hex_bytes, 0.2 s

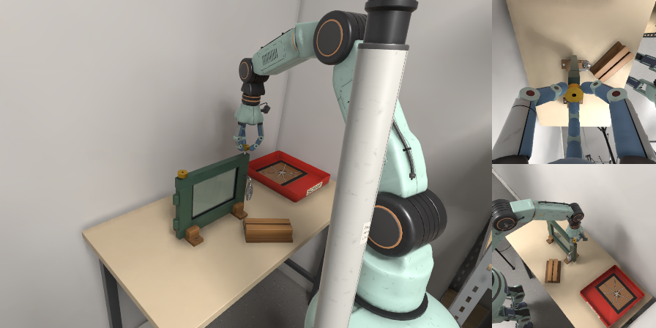R 45 426 946, 0 100 -1, 31 -1 -95, 23, tips 0 -19 146, 18 11 146, -17 10 146. Base. Camera 1450, 5 46 88, 99 -11 0

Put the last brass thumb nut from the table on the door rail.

7FF80080D800800800F04800800800800800800800800800800800800
